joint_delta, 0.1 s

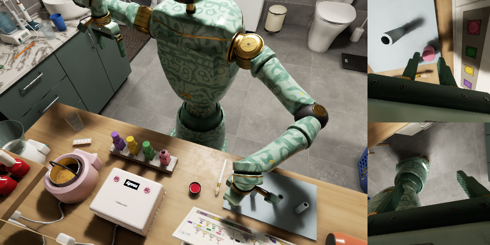R joints 148 74 -98 141 -99 129 -156, 289 -281 284, 0 0 -100, 0 -100 0, 110. L joints 72 66 -63 93 114 -110 -41, 503 422 57, 0 0 -100, 98 -21 0, 37. Torso joints 252. Base. Camera 792 431 805, -50 -36 -79, -54 84 -4

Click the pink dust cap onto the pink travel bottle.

L470494501493464539479500 B500500500
